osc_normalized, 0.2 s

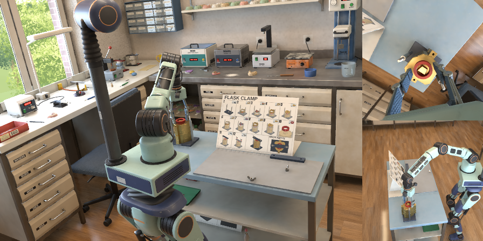R 577 346 149, 0 -1 -100, -85 52 0, 68. Base. Camera -885 -972 893, 69 62 -36, 62 -77 -13

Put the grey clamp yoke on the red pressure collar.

[0.000, -0.004, 0.071, 0.000, 0.000, 0.000, 0.02, 0.000, 0.000, 0.000]
